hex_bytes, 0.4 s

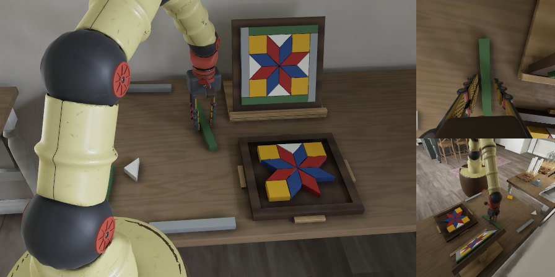R -12 836 949, -1 100 0, 96 1 27, 39. Base. Camera 870, 0 70 72, 100 0 0

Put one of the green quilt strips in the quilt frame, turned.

800800800800800800DDC800800800
